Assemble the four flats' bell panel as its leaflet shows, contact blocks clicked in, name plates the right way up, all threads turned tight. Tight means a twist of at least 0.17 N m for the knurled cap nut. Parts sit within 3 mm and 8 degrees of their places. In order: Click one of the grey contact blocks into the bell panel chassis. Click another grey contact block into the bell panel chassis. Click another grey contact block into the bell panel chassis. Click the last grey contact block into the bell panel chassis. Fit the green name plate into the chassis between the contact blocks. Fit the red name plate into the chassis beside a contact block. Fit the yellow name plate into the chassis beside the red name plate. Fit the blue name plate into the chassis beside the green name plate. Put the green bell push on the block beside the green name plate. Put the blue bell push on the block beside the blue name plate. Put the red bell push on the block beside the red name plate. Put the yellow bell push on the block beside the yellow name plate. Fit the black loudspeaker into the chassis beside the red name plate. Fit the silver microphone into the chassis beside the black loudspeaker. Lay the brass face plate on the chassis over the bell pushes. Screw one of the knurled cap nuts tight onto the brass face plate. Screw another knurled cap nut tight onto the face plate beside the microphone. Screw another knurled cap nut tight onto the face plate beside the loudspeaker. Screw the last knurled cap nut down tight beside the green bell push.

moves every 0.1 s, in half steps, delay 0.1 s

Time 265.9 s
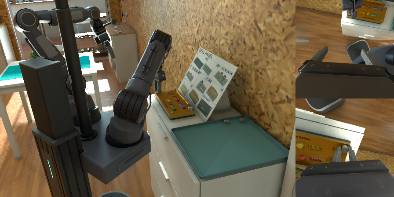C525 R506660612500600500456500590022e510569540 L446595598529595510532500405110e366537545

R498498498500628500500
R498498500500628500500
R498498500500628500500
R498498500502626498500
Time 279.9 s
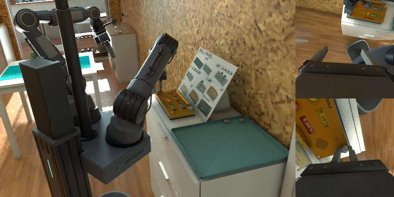C525 R506660612500600500400500500022e517573540 L446595598529595509532500405110e366537545

R500498498500510500500
R500498498500550500500
R500498498502596500500
R500498498502622500500
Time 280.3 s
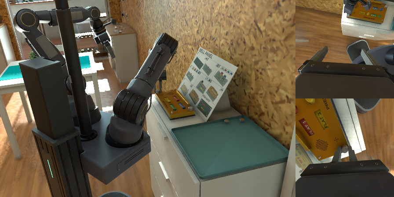C525 R506660612500600500401500513022e516572540 L446595598529595510532500405110e366537545

R498498498500626500500
R498498498500624500500
R498498498500626500500e463484507
R498500498500624500500
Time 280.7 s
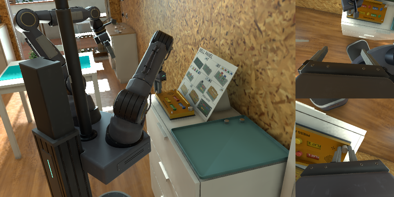C525 R506660612500600500447500585022e511569540 L446595598529595510532500405110e366537545

R498500498500626500500
R498500498500626498500
R498500500500628498500
R498500500500626500500
